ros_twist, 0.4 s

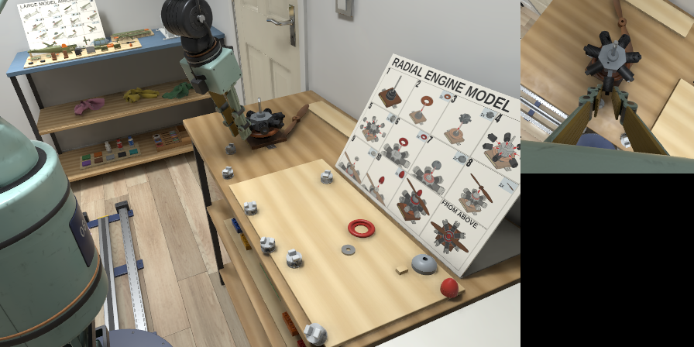R 566 224 867, 29 14 -95, 43 -90 0, 25. Camera 292 -753 1353, 26 80 -53, 93 -36 -9

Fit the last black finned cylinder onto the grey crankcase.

twist: {linear: {x: 0.015, y: 0.005, z: 0.000}, angular: {x: 0.00, y: 0.00, z: 0.00}}
gripper: {position: 0.024}
